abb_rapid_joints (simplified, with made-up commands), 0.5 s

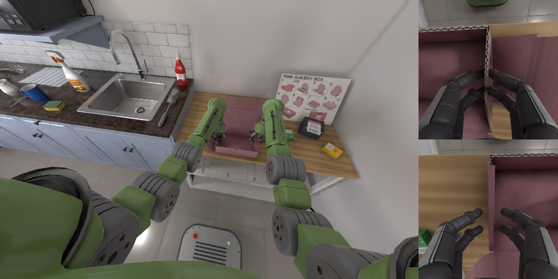R joints -1 31 39 28 38 -116 -51, 659 -191 869, 6 0 -100, -1 100 -1, 31, tips 19 -17 146, 18 30 146, -18 30 146, -18 -18 146. L joints -13 39 20 37 43 -117 -41, 642 50 843, -1 -7 -100, 5 100 -7, 0, tips 18 5 145, 18 -8 142, -18 -9 144, -18 4 142. Torso joints 699. Base. Camera 107 11 1538, 60 10 -80, 17 -99 0
T_ROB_R: MoveAbsJ [-0.9,30.6,38.9,28.4,38.3,-116.0,-51.3], v10, fine, tool0;
T_ROB_R: g_MoveTo 31.1;
T_ROB_R: Set_thumb [18.6,-17.3,146.2];
T_ROB_R: Set_index [18.4,29.8,146.4];
T_ROB_R: Set_middle [-18.4,29.6,146.4];
T_ROB_R: Set_ring [-18.4,-18.0,146.5];
T_ROB_L: MoveAbsJ [-13.0,39.3,19.9,36.5,43.1,-116.8,-40.6], v10, fine, tool0;
T_ROB_L: g_MoveTo 0.0;
T_ROB_L: Set_thumb [18.2,5.3,145.3];
T_ROB_L: Set_index [18.4,-8.3,142.3];
T_ROB_L: Set_middle [-18.4,-9.0,143.6];
T_ROB_L: Set_ring [-18.4,4.5,141.9];
Set_torso [699.0];
Set_base [0.0,0.0,0.0];

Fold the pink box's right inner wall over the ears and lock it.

T_ROB_R: MoveAbsJ [-6.9,37.9,35.9,23.8,28.3,-122.3,-43.9], v80, fine, tool0;
T_ROB_R: g_MoveTo 16.2;
T_ROB_R: Set_thumb [18.6,-9.6,146.2];
T_ROB_R: Set_index [18.4,21.4,146.4];
T_ROB_R: Set_middle [-18.4,20.3,146.4];
T_ROB_R: Set_ring [-18.4,-9.0,146.5];
T_ROB_L: MoveAbsJ [-12.9,39.8,19.0,36.1,42.6,-115.8,-41.2], v10, fine, tool0;
T_ROB_L: Set_thumb [18.4,-10.5,136.4];
T_ROB_L: Set_index [18.4,4.9,137.0];
T_ROB_L: Set_middle [-18.4,6.3,136.6];
T_ROB_L: Set_ring [-18.4,-11.0,133.5];
Set_base [0.1,-0.1,0.0];
